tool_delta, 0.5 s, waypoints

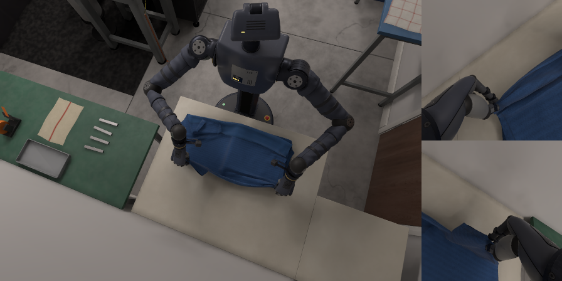R -216 1235 223, 16 99 2, -34 8 -94, 0, tips 15 39 124, 22 51 126, 2 47 125, -13 47 121, -28 49 110. L 252 1295 90, -6 100 6, 34 -3 94, 0, tips 17 -36 125, 22 -51 126, 9 -51 127, -13 -47 122, -28 -49 109. Base. Camera 2196, -7 96 26, 100 8 0

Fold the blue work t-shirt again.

R500439499498507499501t505533483i497479490m503490494r500501501l500501500 L501523496503503500501t503461480i497523489m496513493r500499500l500500500 B500500500
